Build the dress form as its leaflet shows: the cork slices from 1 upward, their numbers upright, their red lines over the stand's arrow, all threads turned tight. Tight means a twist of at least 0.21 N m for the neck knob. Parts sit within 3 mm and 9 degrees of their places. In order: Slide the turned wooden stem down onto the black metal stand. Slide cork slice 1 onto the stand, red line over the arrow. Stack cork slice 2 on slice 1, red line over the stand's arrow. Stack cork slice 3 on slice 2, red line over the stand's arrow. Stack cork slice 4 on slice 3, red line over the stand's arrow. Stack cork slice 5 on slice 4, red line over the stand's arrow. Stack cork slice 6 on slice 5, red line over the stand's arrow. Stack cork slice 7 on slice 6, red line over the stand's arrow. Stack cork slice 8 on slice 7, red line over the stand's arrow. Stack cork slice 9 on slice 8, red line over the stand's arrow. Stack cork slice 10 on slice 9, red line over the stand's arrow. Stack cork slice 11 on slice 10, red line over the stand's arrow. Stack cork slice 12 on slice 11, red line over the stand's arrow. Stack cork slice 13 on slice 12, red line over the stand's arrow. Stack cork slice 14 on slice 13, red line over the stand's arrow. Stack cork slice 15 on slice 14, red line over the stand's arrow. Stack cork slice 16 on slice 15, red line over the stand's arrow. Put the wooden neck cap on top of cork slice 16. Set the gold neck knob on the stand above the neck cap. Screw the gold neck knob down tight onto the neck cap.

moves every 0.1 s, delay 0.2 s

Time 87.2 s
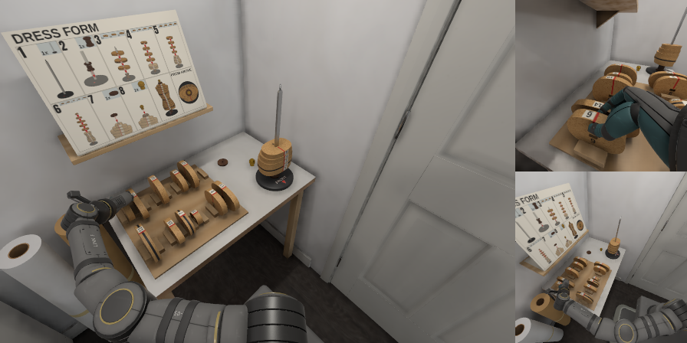C541 R383653386455575549574501567007t513526604i513553605m506537557e441618289

R526447494501514519500
R538451501501515521500m500500498
R549458511501515521500
R557463517501515521500
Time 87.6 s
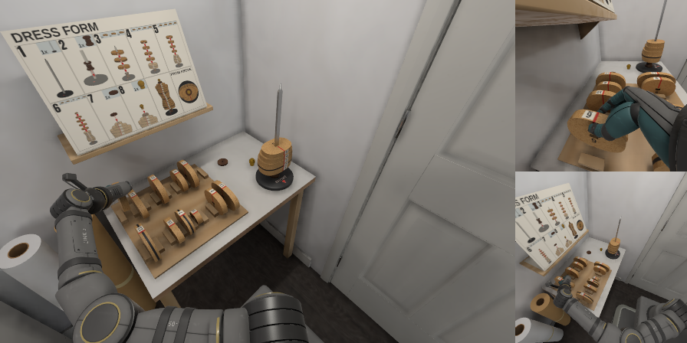C541 R391636385448564556581517556007t512526604i513553605m506537555e441610279

R561467521501515520500m500501498e503478492
R562467522501516520500e503479499
R561467522501516520500
R561466522501515520500
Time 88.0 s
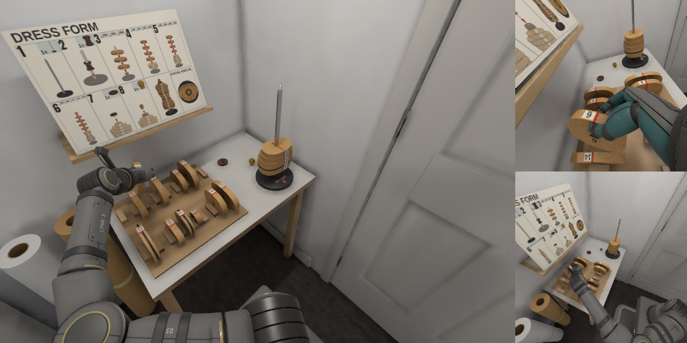C541 R412622392444549567583538541007t512526604i513553605m506538553e442601275

R561467522501515520500
R561467522502515520500
R561467522502515520500e509475517
R561467522501515520500e510476521
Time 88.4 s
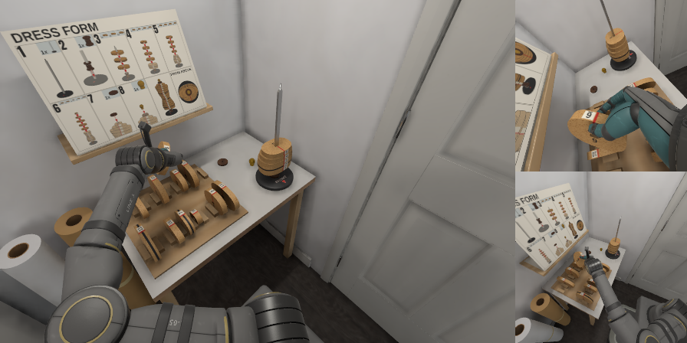C541 R434610400447534578577558527007t512526604i513553605m506538553e444591278

R561467523501515520500
R560467523501515520500
R560467522502515520500
R559466522501515520500
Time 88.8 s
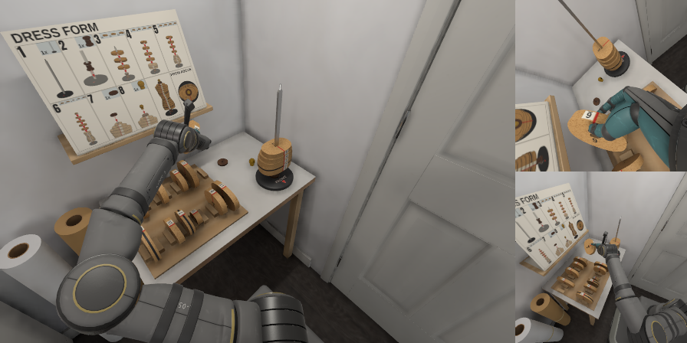C541 R456598409456520587563576514007t512526604i513553605m506538553e448581286

R559466522501515520500
R560466522501515520500e524482533
R560466522502515520500t503513496e527485534
R559466522502515520500e530487535
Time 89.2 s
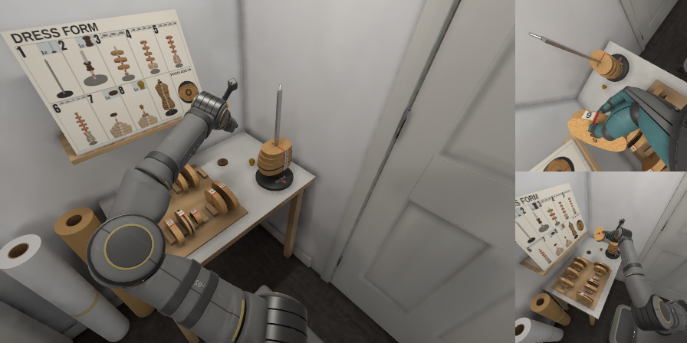C541 R478585417469510595544590505007t512526604i513553605m506538553e456573297

R559466522502515521500e534487535
R559466522502515521500e538489536
R559467522502514520500e542492537
R557471521502513519500
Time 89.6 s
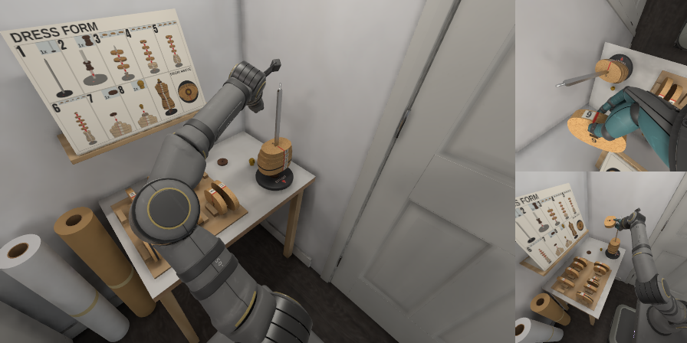C541 R503571427489502599516599500007t513526604i513553605m506538553e468568311

R549490514501510514500
R538509507501506508500
R521515502
hold
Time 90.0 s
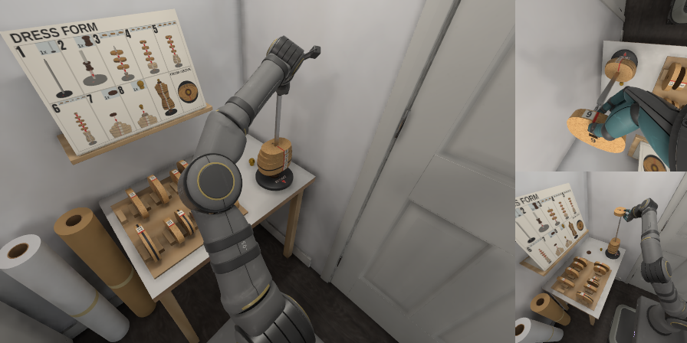C541 R519567432500500600500600500007t513526604i513553605m506538553e480567320

R501502500
hold
hold
hold
hold
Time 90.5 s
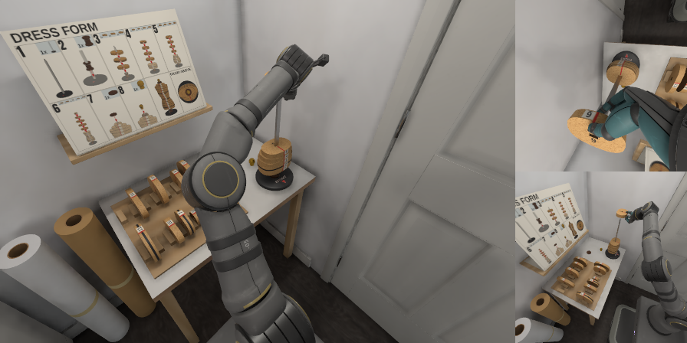C541 R521569432500500600500600500007t513526604i514553605m506538553e481567320

hold
R499500500
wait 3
R499504499498500501500
R499509499497500501500
R499516499
R499519500
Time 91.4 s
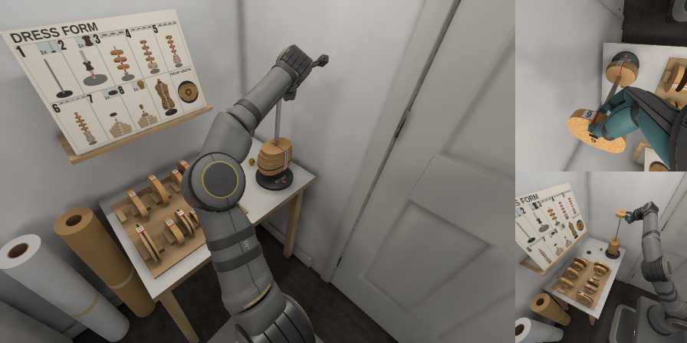C541 R521571431500501600499600499007t513526604i514553605m506538553e481567320

R499519500
R500516500t501510497i501490497
R500513500t500503499i500496499e495504501
R500510500t500499500i500501500
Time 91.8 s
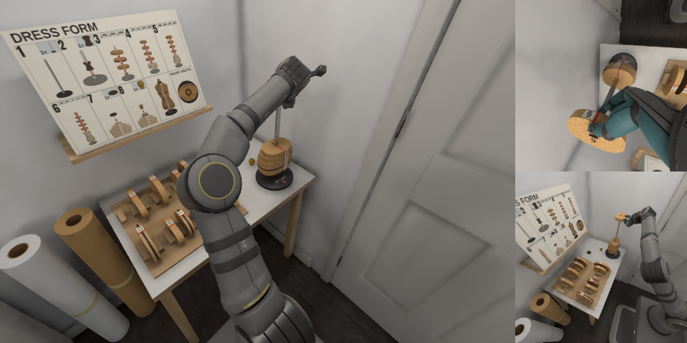C541 R520578431500502600499600498007t513526604i513553605m506538553e479568320

R501508500499494500500t500499500
R503508499500490501500t500499500i500502500
R504512499500490501500t500498500i500502500
R502521499500494500500t500494500i500505500m500500501
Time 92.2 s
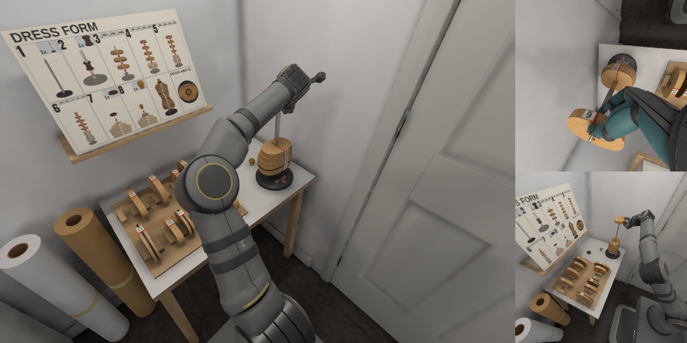C541 R521581431494503600499600497010t513524605i513556606m506538553e480568320

R500538500t500494500i500505500m500499505
R499555500500498500500e492508504
R500566500500498500500m500500505e492511507
R501571500500497500500m500500505e495514511
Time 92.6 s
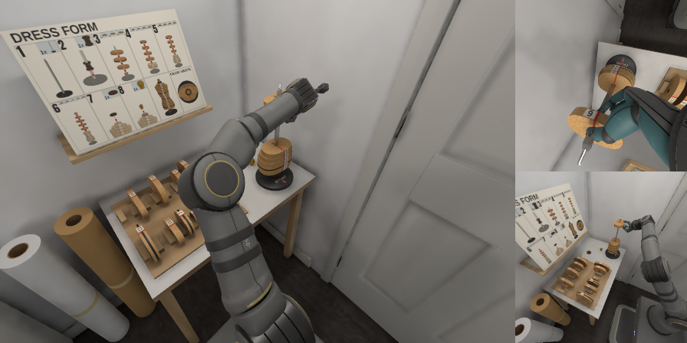C541 R521593431488502599499600498018t513518605i513561606m506537557e479568320

R501569500e498515513
R500564500500498500500m500499503e499517514
R500548499e499514511
R500531499
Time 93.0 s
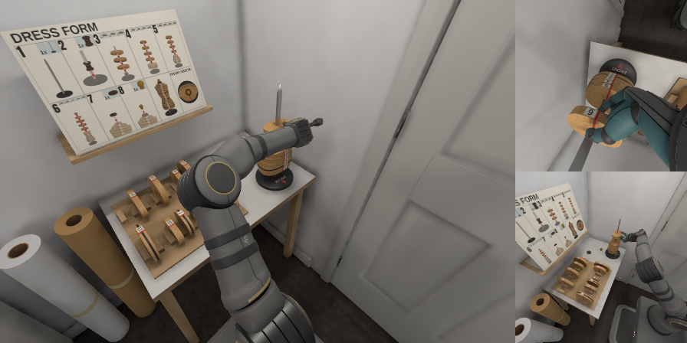C541 R521618431485502599499600498019t513518605i513562606m506537562e478574325

R500514500
hold
hold
Ri499502500
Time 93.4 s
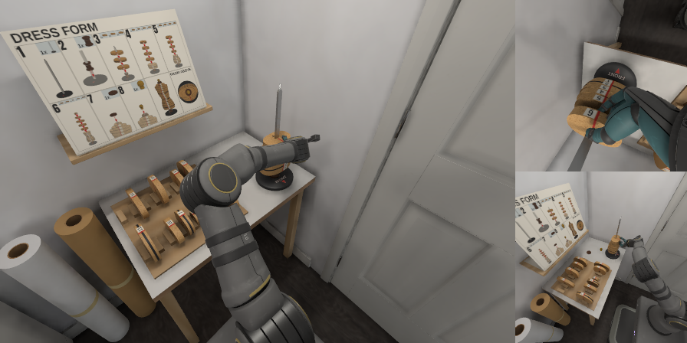C541 R521627431485502599499600498018t513518605i513560605m506536562e478576327

hold
R500500500
R500500499
R501500498i500503500
R502502497
R504504496
R505506494
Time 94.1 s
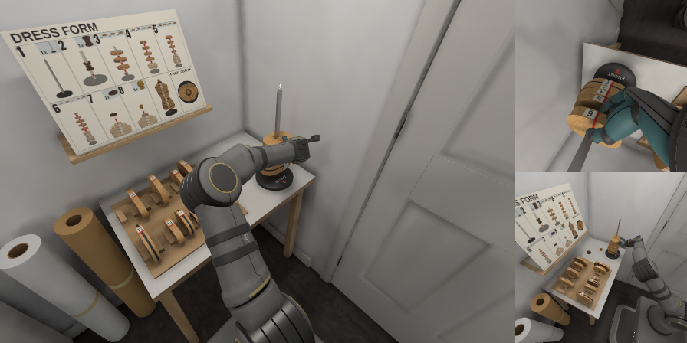C541 R521626431485502599499600498018t513518605i513560605m506536562e478576327

R506505493t500501500i500501500
R506502489499498498500t500505499i500496499
R504499486499496495500t501510498i501491498m500500498
R496499484498491489500t501513497i501487497m500500497
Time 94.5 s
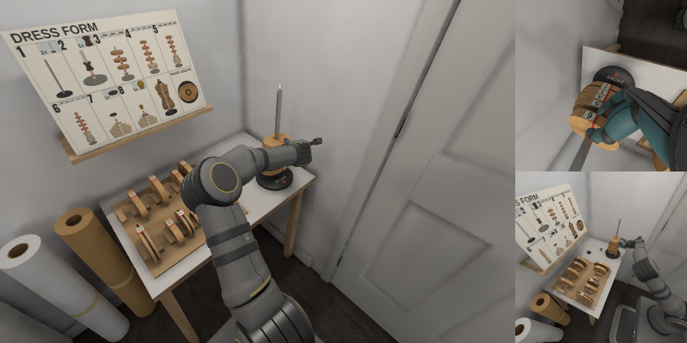C541 R523628428485502599499600498017t513518604i513561605m506536562e478575327

R486502484497487484500t501510498i501490498e486499490
R477505484497483480500t499493502i499507502m500500502e480502488
R470507483497482478500m500500502
R466508481496481477500
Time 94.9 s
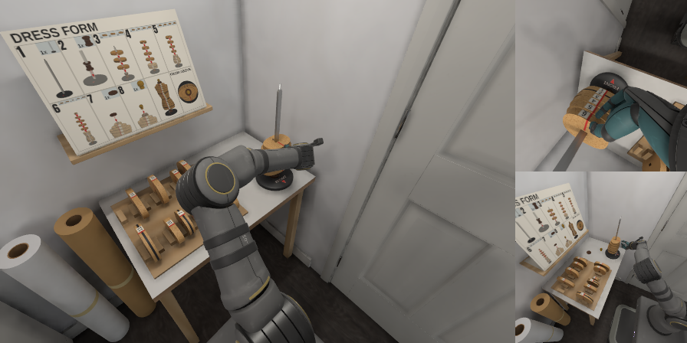C541 R520629421471509595518598496002t514529603i514551603m506536560e474574323

R463508479496481477500m499500501
R460508477496481477500e472502473
R456508476496481477500e470504469
R453508474496482477500e469507464
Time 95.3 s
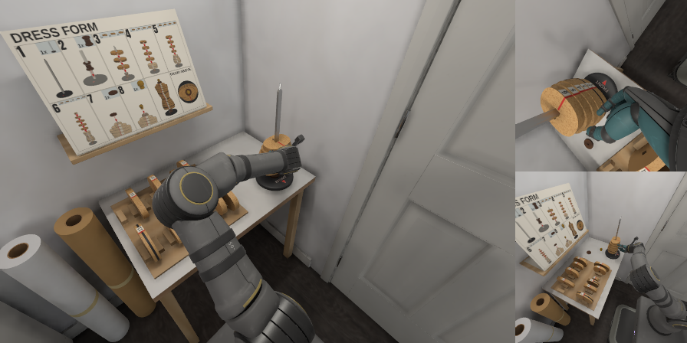C541 R508632415456522587543590499015t512520605i513559605m505536562e465574315

R452508473496481477500e471507461
R451509472496481477500e473510459
R451509473496481478500e475512458
R450509473496481478500e478515457
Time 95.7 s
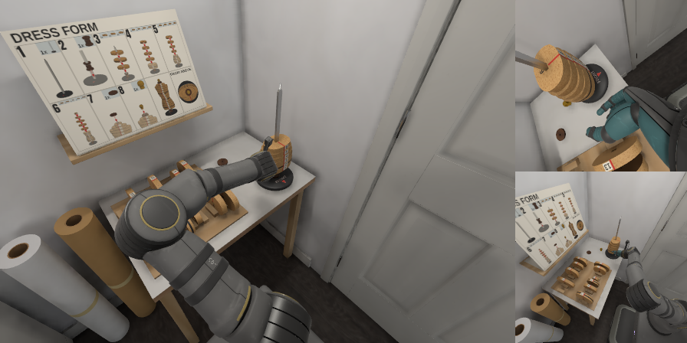C541 R491636404446540574567574508015t512520605i513559605m505536562e455577301

R451508473497481478500e480518456
R450509473496481477500
R451508473496482477500
R452508474496481477500
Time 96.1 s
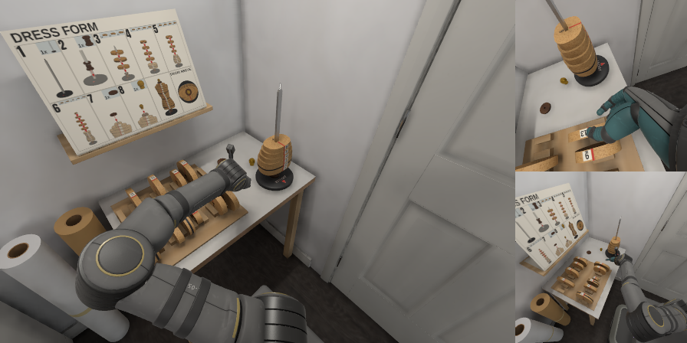C541 R473640393444559559581553523015t512520605i513559605m505536562e447583285

R454507475496481477500
R457507477496481477500e494524469
R460506479496481477500e495525474
R464506481496481478500
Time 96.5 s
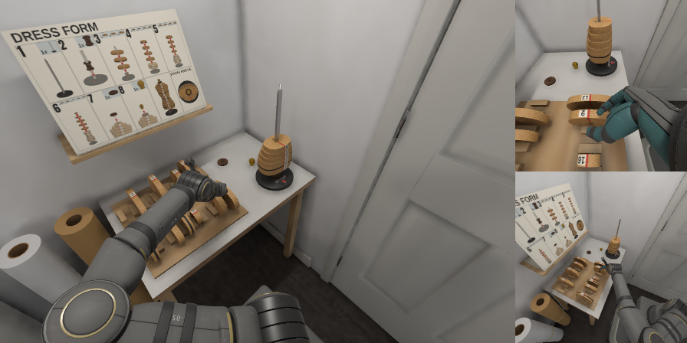C541 R456643383453577543586530541015t512520605i513559605m505536562e444592272

R467505483496482478500
R471508485496484480500
R476511489497486483500
R485515494498491490500
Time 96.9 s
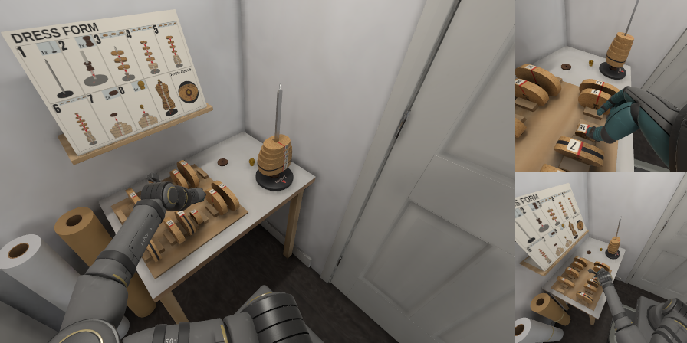C541 R442646375471591529578506562015t512520605i513559605m505536562e443599265

R493516499
R498512501
hold
R501501500500500500500
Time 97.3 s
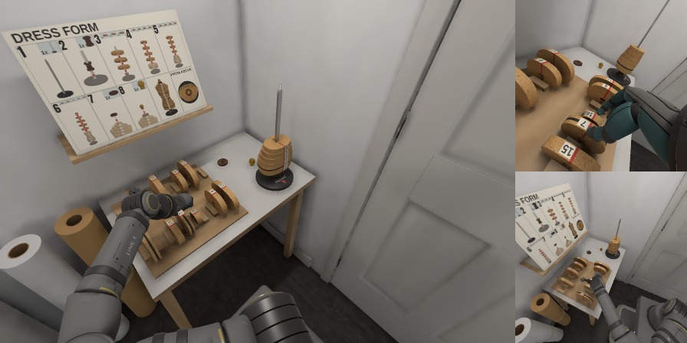C541 R438652373477594525573500568015t512520605i513559605m505536562e443603264

hold
hold
hold
hold
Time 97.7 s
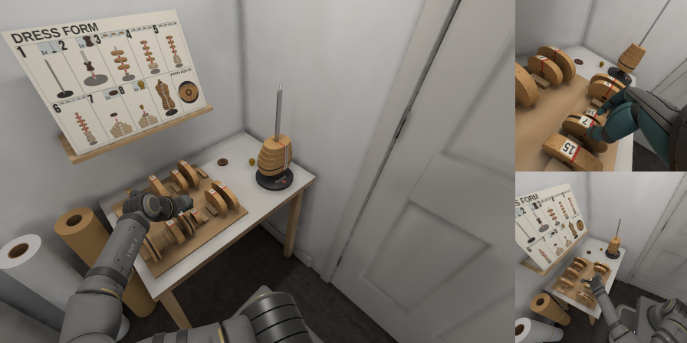C541 R438652373477594526573499568015t512520605i513559605m505536562e443603264

R501500501
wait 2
R500503502
R500507502499499500500
R500512503
R500515503t500505500i500497500
R500514502t500507500i500495500e499508501
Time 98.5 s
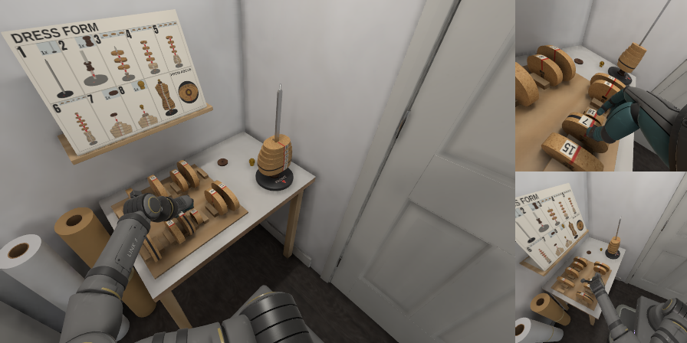C541 R438654373477594525573500568015t512520605i513559605m505536562e443603265

R500511501t500507500i500495500e499508501
Rt500506500i500495500
R500502501t500502499i500498499
Rt501506498i501494498m500500499
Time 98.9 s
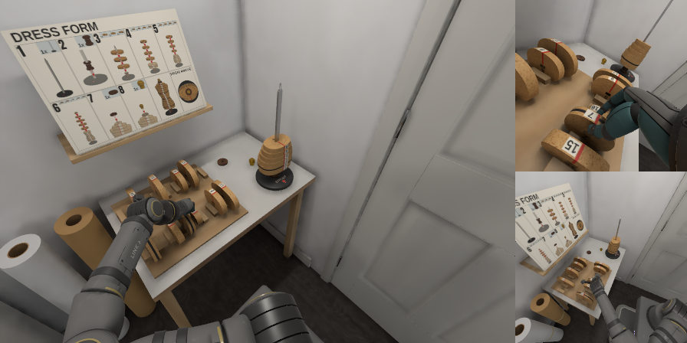C541 R438658374477594525573500568008t513525605i513556606m505536562e442605265

Rt501511496i501489497m501500497
Rt501515495i502487496
R500498500i502487496m500500497
R500490500500500501500t501513496m500500497
R502480500500502503500
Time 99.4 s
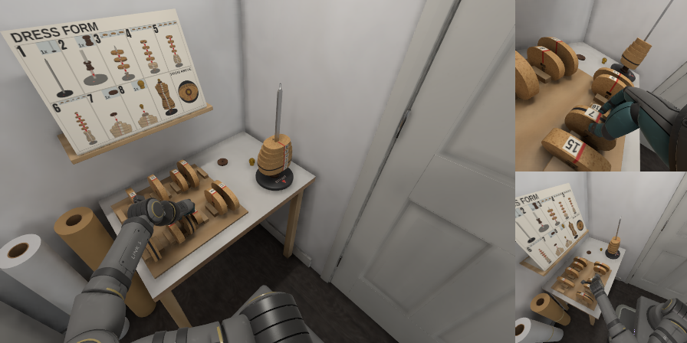C541 R438658374477594525573500569006t513527604i513554605m506536560e442605265

R507465499501506508500m500500497
R514453499501511515500
R521446501501514520500e507470499
R526446505501516522500m500500498e508469503
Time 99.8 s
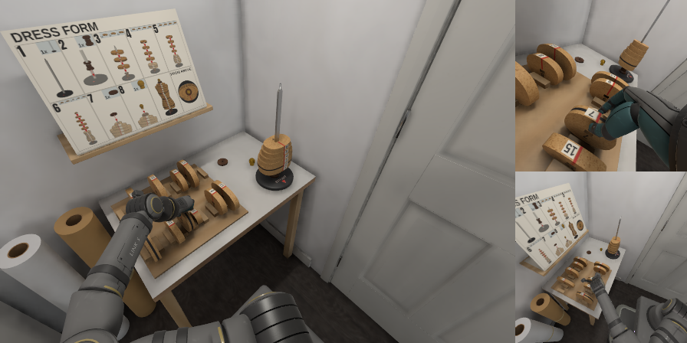C541 R440647373470591527577506564006t513527604i513554605m505536556e444599264

R530449511501517523500e508469510
R533452517501517523500e509467517
R538454525501517523500m500501499e510467526
R541456530501517523500e512468532
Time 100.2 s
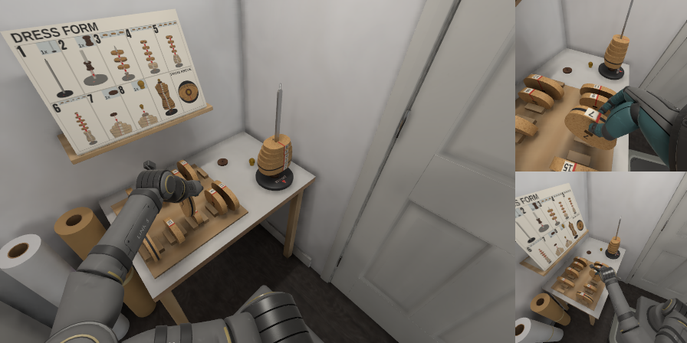C541 R448630376454581535583526549006t512527604i513554605m506536554e447587267

R544458533502517523500e515469537
R545459534502517523500e518470539
R545459535502517523500e521472540
R545459536502517523500e524474541
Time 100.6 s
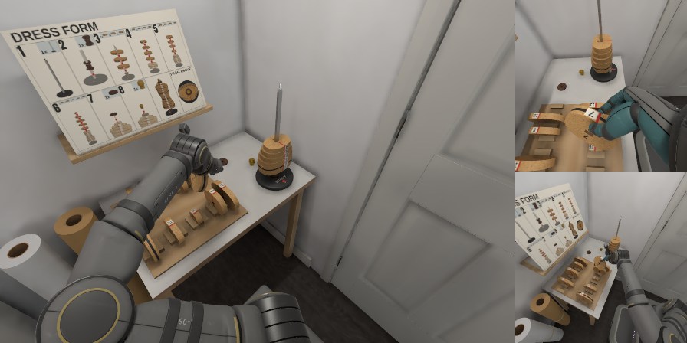C541 R462613387441565547581550532006t512527604i513554605m505537553e452575280

R545459536502517523500e528477540
R545459535502517523500e531479539
R545459535502517523500e533483538
R544459535502517524500e535486537
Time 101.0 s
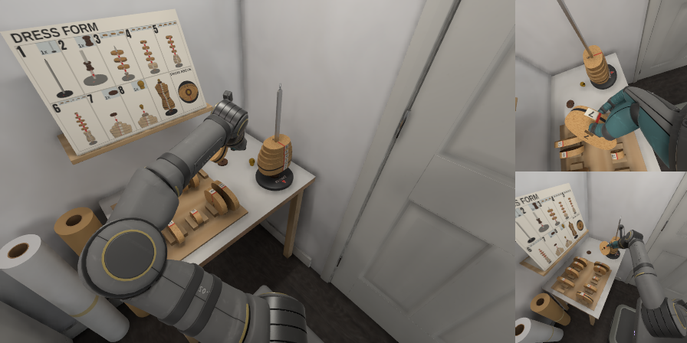C541 R478598401436546561568571517006t512527604i513554605m505537553e461567295

R543460535502516523500e536490537
R543459535502516523500e538494536
R543459535502517523500e540498537
R543460535502517524500e542503536
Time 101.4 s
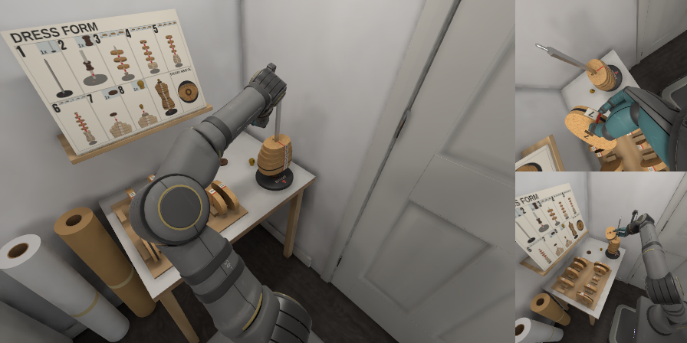C541 R494583414440527575547588506006t512527604i513554605m505537553e474563309

R543464534502517524500e544507535
R542471532502517523500e544510532
R537491524502515520500e531510522
R530510516502512517500
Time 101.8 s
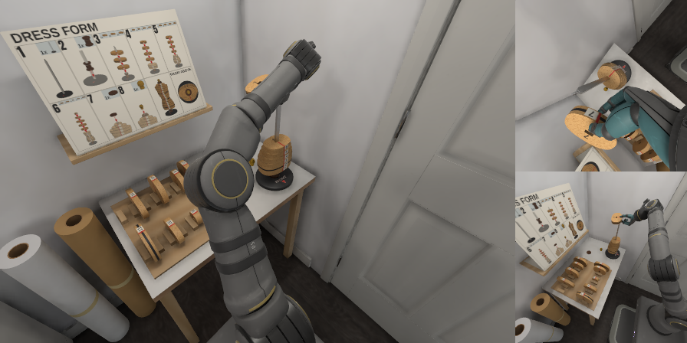C541 R510568427452509587519598500006t512527604i513554605m505537553e490565322

R518516508501507511500
R508509503501504505500
hold
R499500500
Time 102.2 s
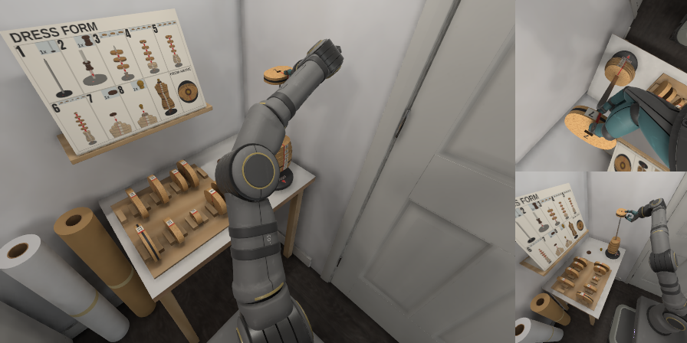C541 R521569432463500593500600500006t512527604i513554605m505537553e495566325

hold
hold
R500505500497500499500
R500509499494500499500
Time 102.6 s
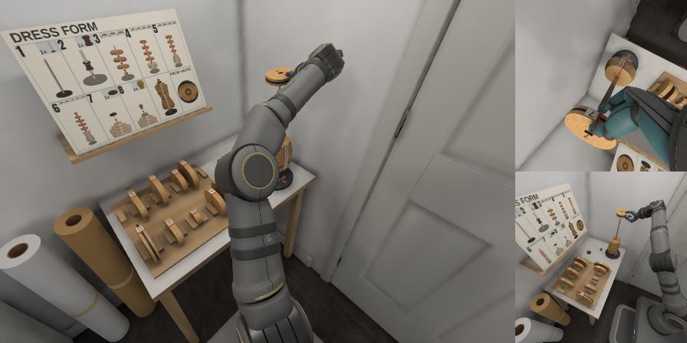C541 R521569433464499593500600501006t512527604i513554605m505537553e494566325

R500515499494500499500
R499518499
R499518500
R499516500t502510497i501490497
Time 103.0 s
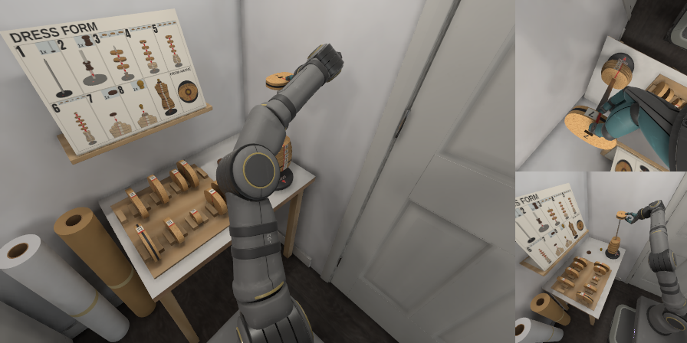C541 R521574432464505593501600495006t512527604i513554605m505537553e494567326

R500513500t501503499i501497499
R500510500t500499500i500501500
R501508499t500499500i500501500
R501507499t500498500i500502500
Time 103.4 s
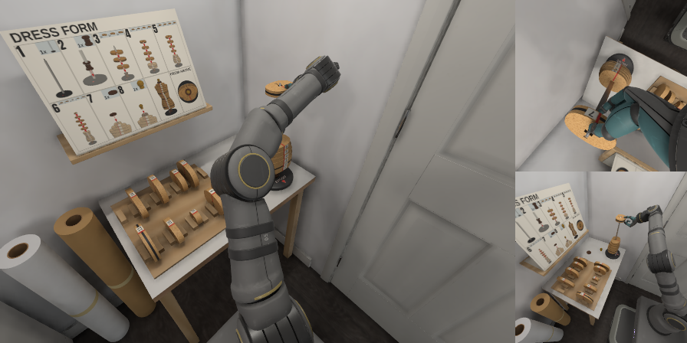C541 R521579432464505593501600495008t512526604i513555605m505537553e492567325

R500511499t500498500i500502500
R500518500t500493500i500505500m500500501
R500534500i500505500m500499505e490506503
R500549500m500500505e488509505
